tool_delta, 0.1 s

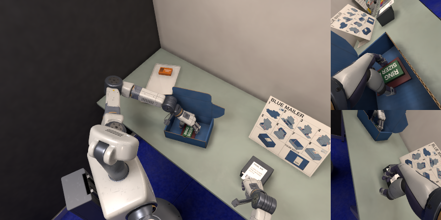R 227 1246 382, 0 100 -1, -6 1 100, 26, tips 15 26 125, 24 67 126, 6 68 125, -10 40 66, -21 39 59. L -21 1324 790, 2 100 -1, -93 2 36, 80, tips 15 4 124, 24 -92 125, 7 -91 126, -10 -40 62, -21 -39 55. Base. Camera 1352, -10 81 58, 99 12 0

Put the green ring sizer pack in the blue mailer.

R500500500500500500501t500500500i500501500m500500500r500500499l500500499 L500500499500500500495t500495500i500500500m500499500r500500502l500500503 B500500500
